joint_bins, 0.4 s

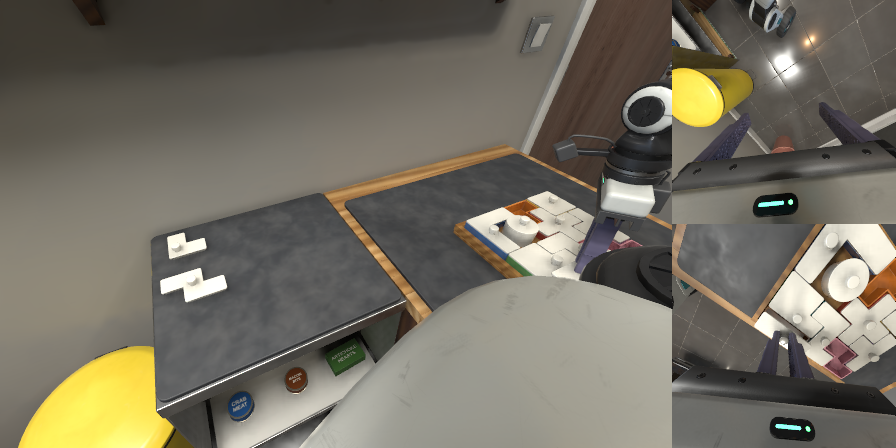R joints 77 140 -84 113 94 -90 145, 55 -614 92, -12 -1 -99, 13 -99 0, 16. L joints 11 111 -11 123 -72 79 -110, 322 417 127, 0 0 -100, -68 73 0, 128. Torso joints 359. Base. Head -48 40. Camera 127 -63 478, 52 -57 -64, -74 -67 0

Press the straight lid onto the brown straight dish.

129 128 124 129 126 131 128 0 129 128 127 128 128 128 128 255 128 128 128 128 128 128
